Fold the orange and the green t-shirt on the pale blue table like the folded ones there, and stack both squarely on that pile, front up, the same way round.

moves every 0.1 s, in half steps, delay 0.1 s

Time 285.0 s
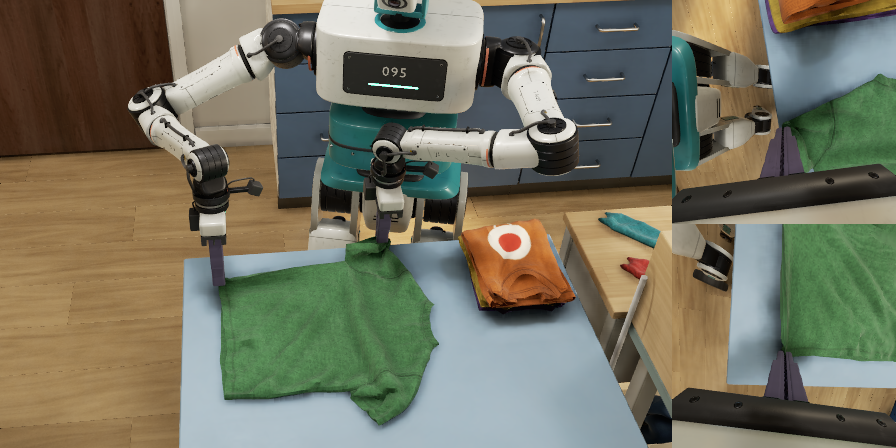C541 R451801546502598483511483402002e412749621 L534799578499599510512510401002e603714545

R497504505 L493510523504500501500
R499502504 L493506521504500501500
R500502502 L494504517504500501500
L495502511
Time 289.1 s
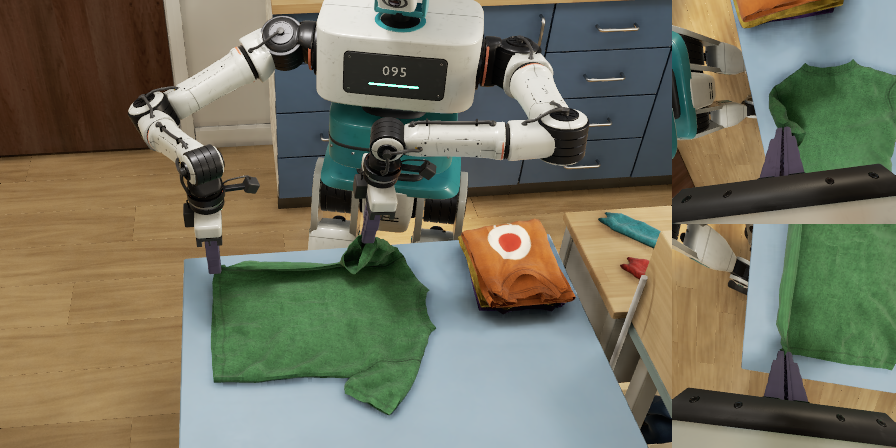C541 R449792546499600505512505401002e416743607 L525780555491599513511514402002e606709546

R502500482506500499500e510490476 L502504457503500507500
R502502484506500499500e512492476 L502506457
R502504484506500501500e512490476 L503510460503500505500
R502506484506500501500e512490476 L503514462503500505500
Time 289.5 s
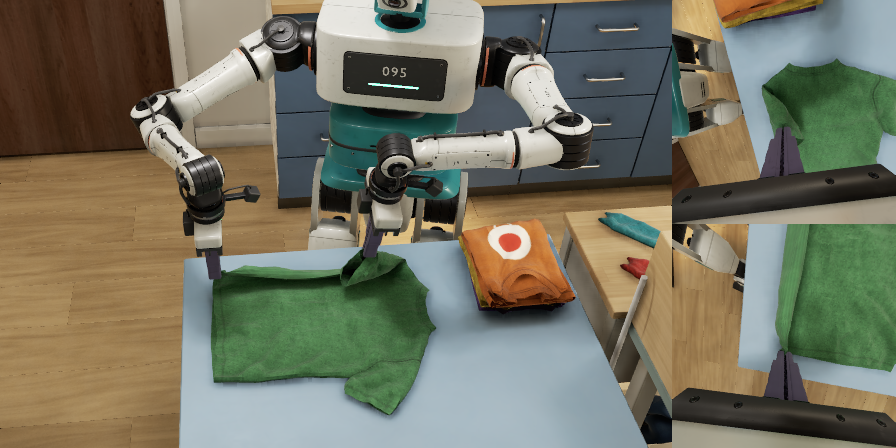C541 R450792542499599510512511401002e418741601 L525780545488598515511516402002e608711546

R502506482506500501500e514492474 L503514460501498506500
R502506482506500501500e514488474 L503514460501498504500
R502506484506500501500e514488476 L503516462503500505500
R502506484506500501500e516492477 L503518462503500505500
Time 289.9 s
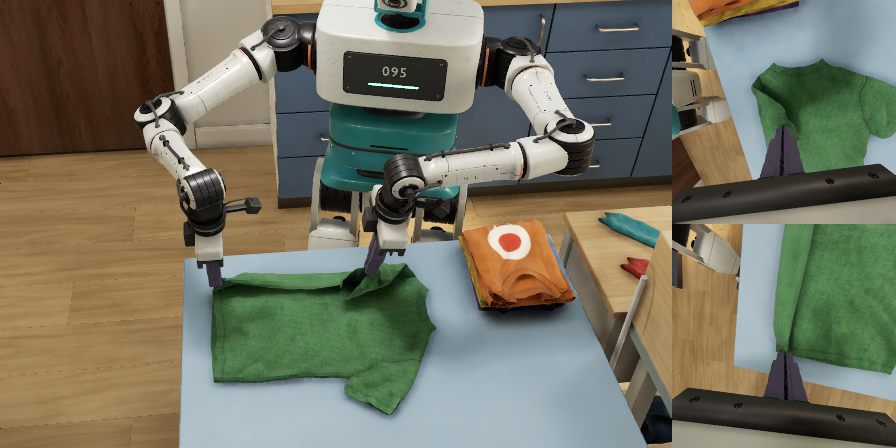C541 R450794538498599516511516402002e421739595 L526783537484597516511518402002e609715546

R502508484506500499500e515492479 L503520462503500505500
R502510484506500501500e515490479 L505524462503500503500
R502512484506500501500e515490479 L505526462503500503500
R499512485506500501500e515492481 L504526466503500503500
